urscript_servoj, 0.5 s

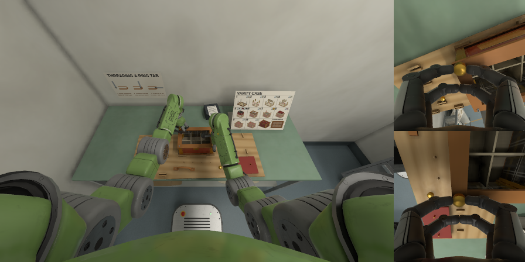R joints -13 7 15 86 122 140 135, 495 -121 132, 1 -7 -100, 100 4 1, 17, tips 19 -17 130, 18 17 130, -18 6 126, -18 -7 126. L joints -9 28 31 30 142 113 -140, 608 122 130, -6 2 -100, -36 -93 0, 17, tips 19 17 130, 18 -16 130, -18 -7 126, -18 7 126. Torso joints 842. Base. Head 0 56. Camera 106 1 877, 56 0 -83, 0 -100 0
servoj([-0.2255, 0.1285, 0.2639, 1.5067, 2.1239, 2.4426, 2.3589]) # right
rq_move(220) # right
set_thumb([0.019, -0.017, 0.130]) # right
set_index([0.018, 0.017, 0.130]) # right
set_middle([-0.018, 0.006, 0.126]) # right
set_ring([-0.018, -0.007, 0.126]) # right
servoj([-0.1500, 0.4883, 0.5410, 0.5255, 2.4764, 1.9770, -2.4379]) # left
rq_move(220) # left
set_thumb([0.019, 0.017, 0.130]) # left
set_index([0.018, -0.016, 0.130]) # left
set_middle([-0.018, -0.007, 0.126]) # left
set_ring([-0.018, 0.007, 0.126]) # left
set_torso([0.842])
set_base([0.000, 0.000, 0.0000])
set_head([0.0007, 0.9775])

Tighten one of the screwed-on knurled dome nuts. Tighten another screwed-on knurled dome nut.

servoj([-0.2243, 0.1381, 0.2454, 1.5166, 2.0962, 2.4843, 2.5886]) # right
rq_move(250) # right
set_thumb([0.019, -0.014, 0.129]) # right
set_index([0.018, 0.010, 0.128]) # right
set_middle([-0.018, 0.011, 0.129]) # right
set_ring([-0.018, -0.010, 0.128]) # right
servoj([-0.1483, 0.4869, 0.5647, 0.4915, 2.4725, 1.9535, -2.7013]) # left
rq_move(249) # left
set_thumb([0.019, 0.014, 0.130]) # left
set_index([0.018, -0.011, 0.129]) # left
set_middle([-0.018, -0.011, 0.129]) # left
set_ring([-0.018, 0.011, 0.129]) # left
set_base([0.000, 0.000, -0.0001])
set_head([0.0034, 0.9776])
